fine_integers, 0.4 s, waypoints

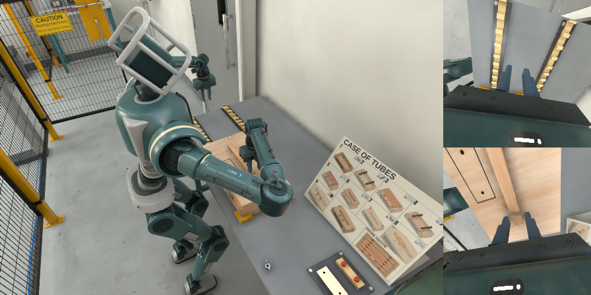R 334 -192 146, -1 1 -100, 100 -6 -1, 32. L 354 353 189, 1 1 -100, 100 0 1, 23. Base. Camera -55 -860 941, 27 70 -66, 90 -42 -8
33368,-19159,14642,-22777,-21494,38,3164,35410,35262,18870,-22202,-22150,-223,2321,0,0,0

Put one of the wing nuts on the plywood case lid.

31329,-33325,11167,-23748,-20520,132,3164,35410,35266,18881,-22198,-22146,-234,2321,6,8,-1
